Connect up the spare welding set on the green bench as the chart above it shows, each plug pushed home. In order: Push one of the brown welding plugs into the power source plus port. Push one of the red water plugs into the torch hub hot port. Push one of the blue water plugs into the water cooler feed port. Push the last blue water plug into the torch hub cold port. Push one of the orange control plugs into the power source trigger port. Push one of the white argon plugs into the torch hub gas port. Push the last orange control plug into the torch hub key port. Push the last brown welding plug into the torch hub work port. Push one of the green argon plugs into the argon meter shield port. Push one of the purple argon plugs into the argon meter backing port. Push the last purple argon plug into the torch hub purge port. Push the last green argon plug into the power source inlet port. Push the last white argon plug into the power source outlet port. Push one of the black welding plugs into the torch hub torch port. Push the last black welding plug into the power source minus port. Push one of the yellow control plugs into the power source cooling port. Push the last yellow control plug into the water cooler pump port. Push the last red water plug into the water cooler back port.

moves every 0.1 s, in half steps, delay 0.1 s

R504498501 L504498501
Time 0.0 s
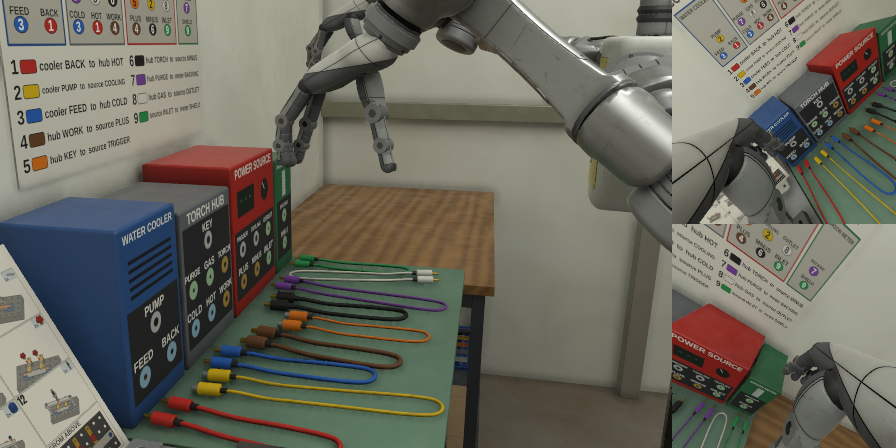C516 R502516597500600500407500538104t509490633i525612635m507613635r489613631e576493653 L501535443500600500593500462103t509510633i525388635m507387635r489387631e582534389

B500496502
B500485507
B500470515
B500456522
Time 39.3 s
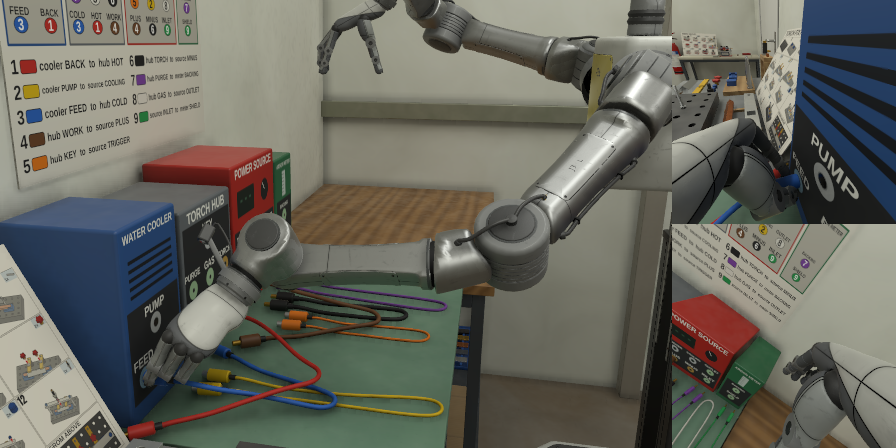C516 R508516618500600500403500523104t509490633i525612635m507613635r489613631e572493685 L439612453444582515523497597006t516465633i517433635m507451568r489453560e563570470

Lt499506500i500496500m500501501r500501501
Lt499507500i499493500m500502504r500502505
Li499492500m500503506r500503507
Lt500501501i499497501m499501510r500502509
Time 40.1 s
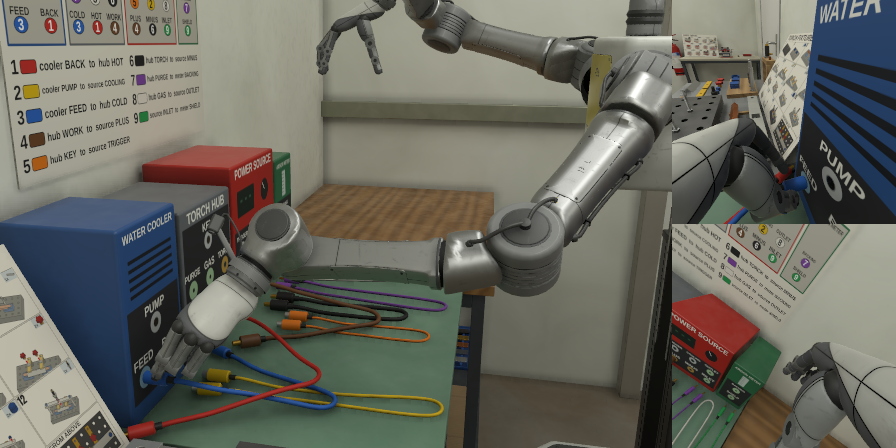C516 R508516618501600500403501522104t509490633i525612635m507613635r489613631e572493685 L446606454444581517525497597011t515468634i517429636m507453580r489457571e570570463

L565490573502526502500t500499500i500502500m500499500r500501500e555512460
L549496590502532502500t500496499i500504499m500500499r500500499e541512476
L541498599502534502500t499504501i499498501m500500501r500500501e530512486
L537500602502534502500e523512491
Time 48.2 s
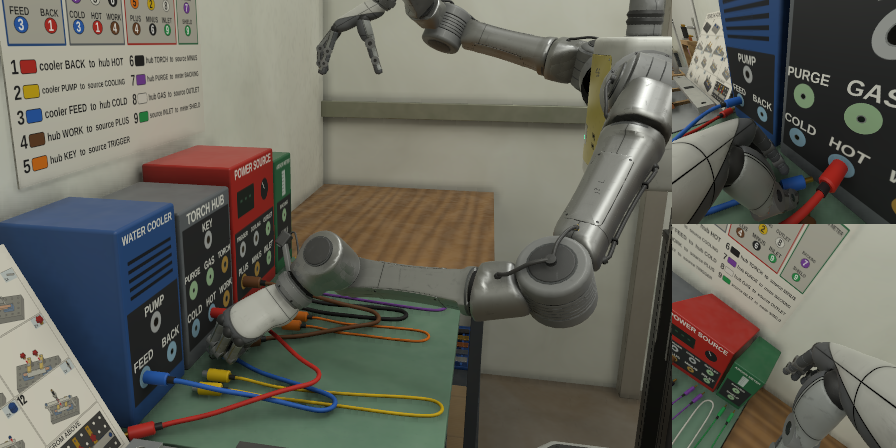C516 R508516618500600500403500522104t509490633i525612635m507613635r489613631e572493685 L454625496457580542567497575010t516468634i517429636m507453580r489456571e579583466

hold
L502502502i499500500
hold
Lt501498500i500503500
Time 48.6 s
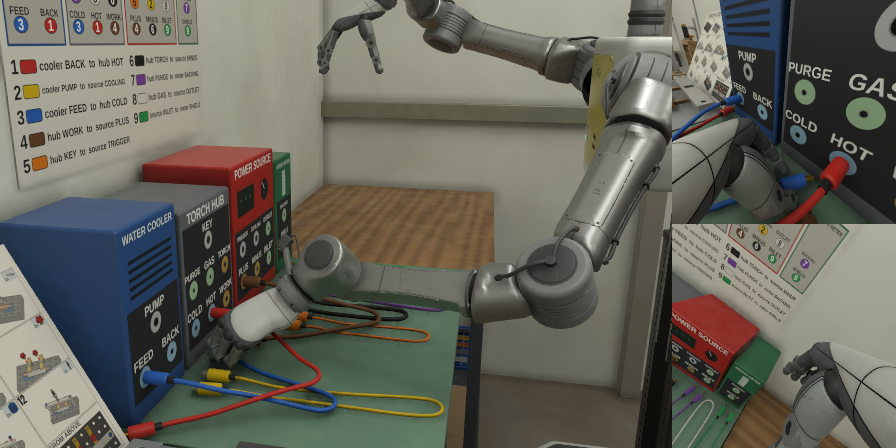C516 R508516618500600500403500522104t509490633i525612635m507613635r489613631e572493685 L454625496456580542566498575010t516468634i516429636m507453580r489456571e579583467

Lt501495500i501507500
Lt501495500
Lt501495500i501508499
Lt502493498i501510497
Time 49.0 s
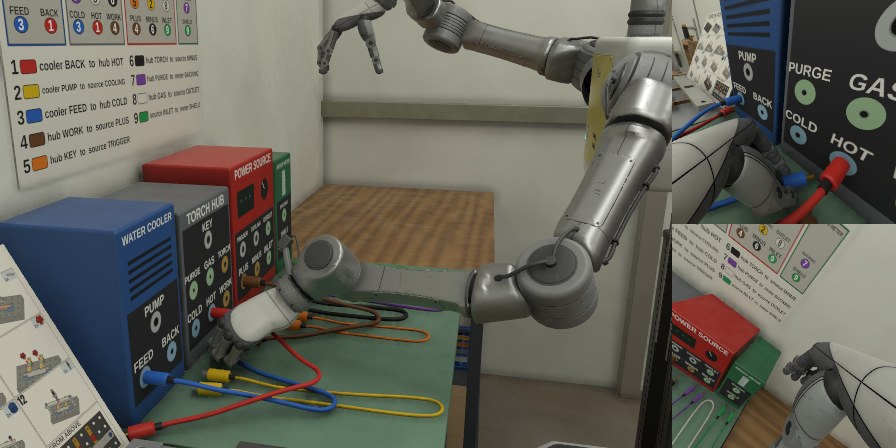C516 R508516618500600500403500522104t509490633i525612635m507613635r489613631e572493685 L454625496456580542566498575004t516464635i517433637m507453580r489456571e579583467

Lt505478491i504525489m500500497r500500497
Lt505464482i507538480
Lt505460479i506540477m500500496r500500497
L506486497t505460479m500500497r500500497
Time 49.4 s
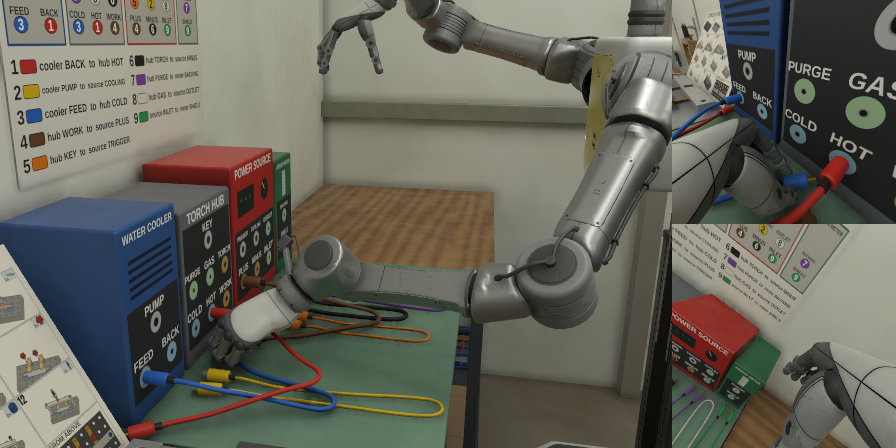C516 R508516618500600500403500522104t509490633i525612635m507613635r489613631e572493685 L454625496456580542567497575002t516463634i518436636m507453577r489456568e579583467

L511460492t505460480i507539478m500500497r500500497
L517438490500496500500t504464483i506536481m500500497r500500497
L523432491500490500500t504470487i505531486m500500497r500499497
L523448493500482498500t504466484i506534483m500500497r500499497
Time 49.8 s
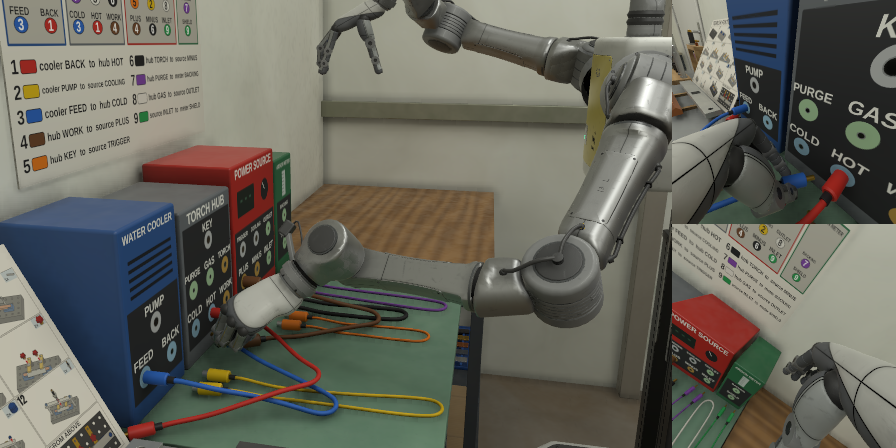C516 R508516618500600500403500522104t509490633i525612635m507613635r489613631e572493685 L457615494455580540564497577002t516463634i517436636m507453573r489456564e580581463

L519470491498472498500t505462481i507538479m500500497r500499497e494504511
L515486492498466498500t505461479i508539477m500500497e487512524
L509490495498464498500t505461480m500500497r500499498e481514533
L507490495500462498500t505461480m500499497
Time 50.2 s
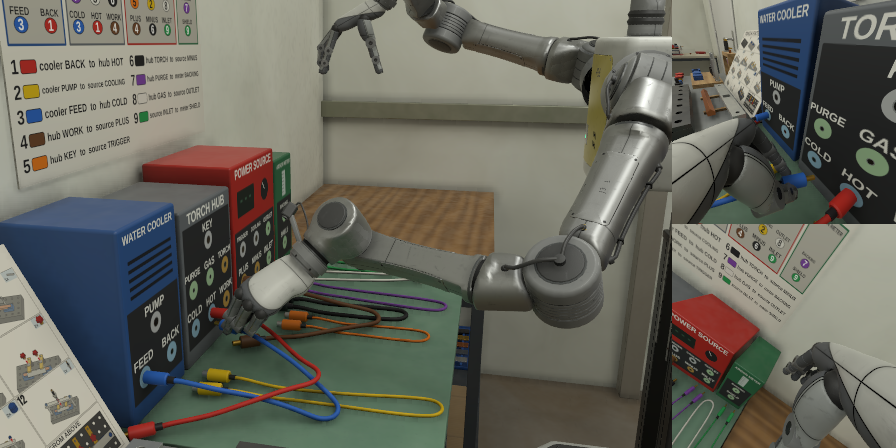C516 R508516618500600500403501522104t509490633i525612635m507613635r489613631e572493685 L460611492448581529545497589001t516462634i517436636m507453570r489455561e579582466

L509490495500462498500t505461480r500498499
L500496498497468496500t505461480i508539478
L482504503498478498500t505461480
L479508505500486498500t505461480
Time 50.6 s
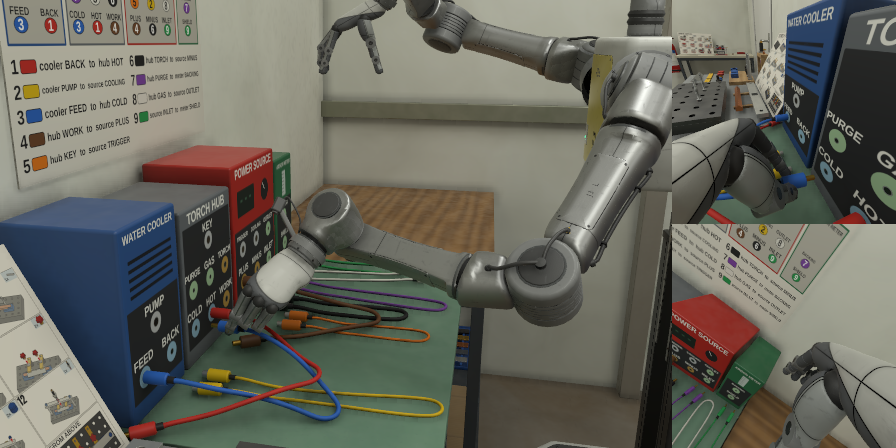C516 R508516618500600500403500522104t509490633i525612635m507613635r489613631e572493685 L459611490445582517525497597002t516462634i517436636m507452568r489453560e574585474

L488504504t504468485i506532484r500500499
Lt503474489i505527488
Lt502482494i503519493m500499499
Lt502481494
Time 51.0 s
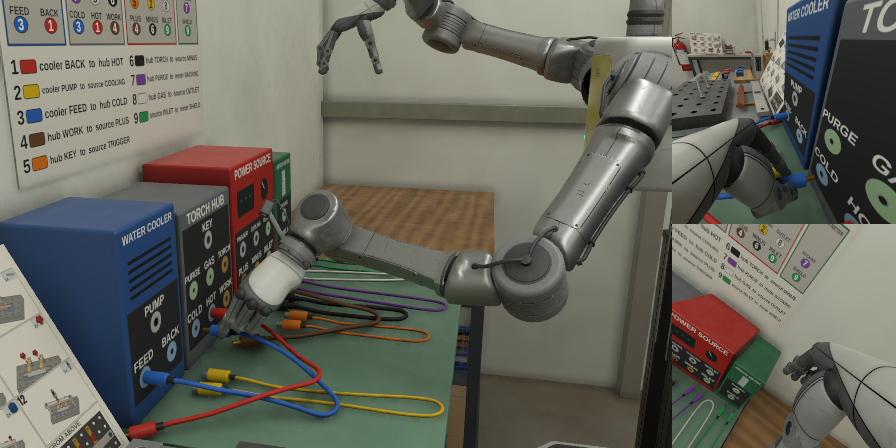C516 R508516618500600500403500522104t509490633i525612635m507613635r489613631e572493685 L457612491445582515522497597003t516463634i517436636m507451567r489453559e572585476

Lt502481493
L500496502t502480493m500500501r500500501
L492496503t502480493
L486496504t502481493
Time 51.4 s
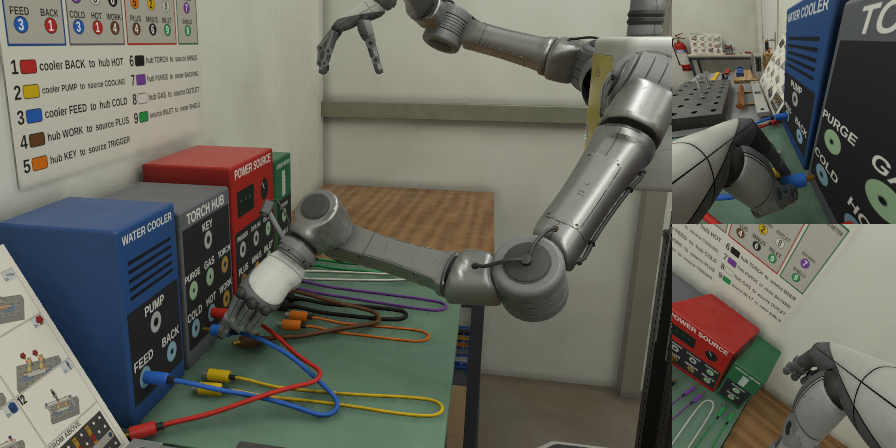C516 R508516618500600500403500522104t509490633i525612635m507613635r489613631e572493685 L456612491445582515522497597003t516463634i517436636m507451567r489453560e572585476

L486496504t502481493
L491496505t502481493
L493496505t502481493
L495496505t502481493
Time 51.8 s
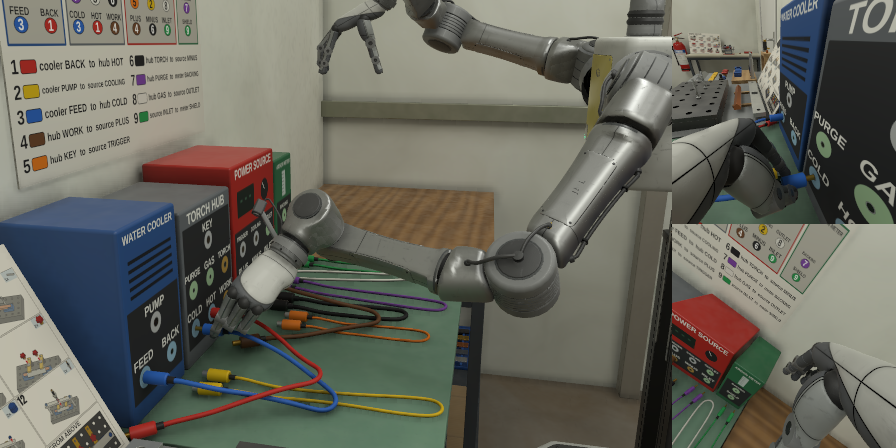C516 R508516618500600500403500522104t509490633i525612635m507613635r489613631e572493685 L453612491445582515522497597003t516463634i517436636m507451568r489453560e569584478

Lt501481493
L500498502t501480493
Lt502476491i504524490
Lt502478492i504522491
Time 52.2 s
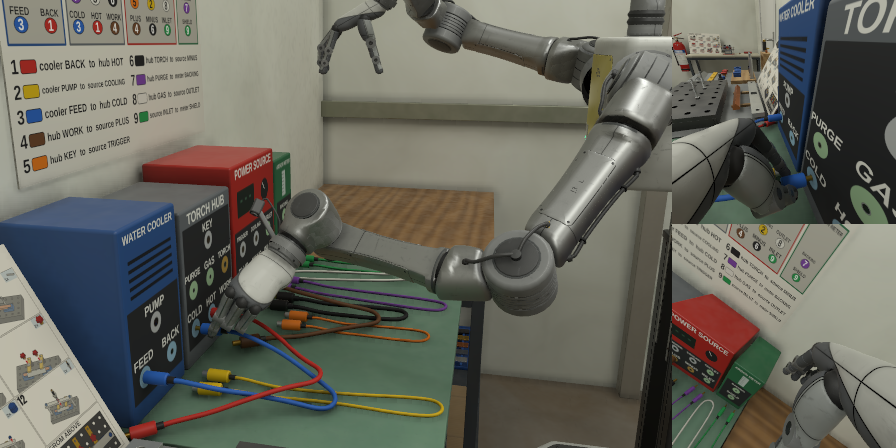C516 R508516618500600500403500522104t509490633i525612635m507613635r489613631e572493685 L453612491445582515522497597003t516463634i517436636m507451568r489453560e569584478

L498496502t502473489i505527488
L492496503t503469486i506531485
L487498506t504465483i507534482e481490511
L483498509t504462481i507538479
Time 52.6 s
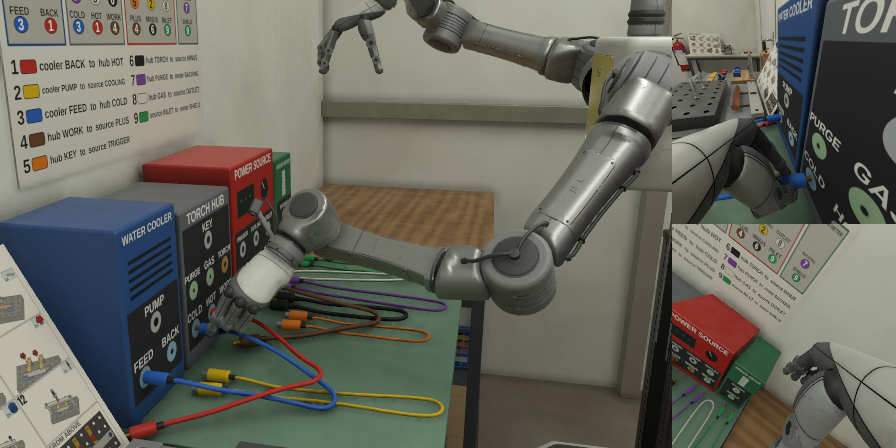C516 R508516618500600500403500522104t509490633i525612635m507613635r489613631e572493685 L452612492445582515522497597003t516463634i517436636m507451568r489453560e568583479

L483496507t505461480i508539478
L483496507t504461480
L481498507t505461480i508539477
L483498507t505462480
